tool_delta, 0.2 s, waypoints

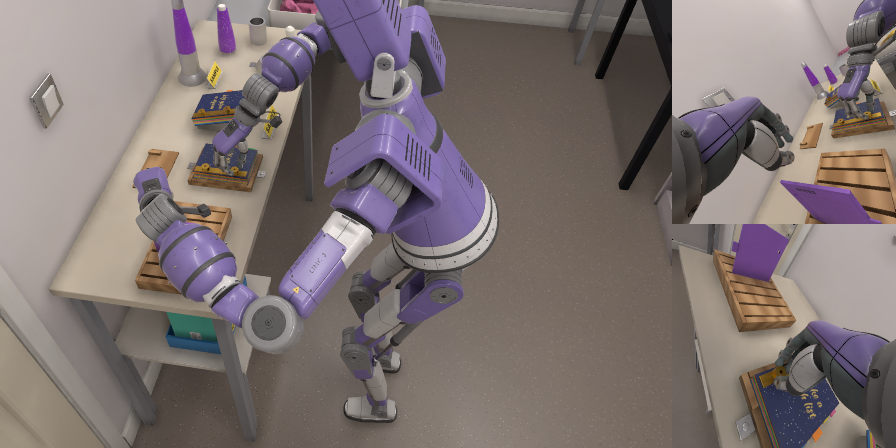R -250 1101 1112, 0 100 0, -85 0 -53, 12, tips 14 32 124, 24 60 125, 6 58 125, -10 41 58. L -365 956 875, -18 89 42, 36 46 -81, 13, tips 15 -33 124, 24 -61 125, 7 -61 125, -10 -40 66. Base. Camera 2012, 1 77 64, 100 -2 0

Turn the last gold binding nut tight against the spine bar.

R501500500499499550488t503512497i499492497m500495498r500501498 L500500500499500500500t500500500i500500500m500501500r500500499 B499500500
